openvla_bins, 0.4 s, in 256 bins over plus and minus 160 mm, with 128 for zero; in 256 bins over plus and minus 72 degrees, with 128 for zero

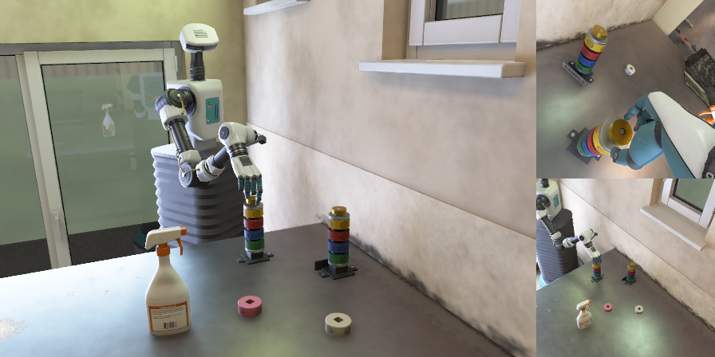R -50 63 1451, 2 97 26, 49 22 -84, 33, tips 15 14 124, 15 79 125, 7 43 70, -9 40 62, -21 39 56. Base. Camera 665, -3 -96 -27

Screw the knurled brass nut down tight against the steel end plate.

129 128 129 126 49 106 82 128 129 128 128 128 128 128 128 129 128 128 129 128 128 130 128 128 128
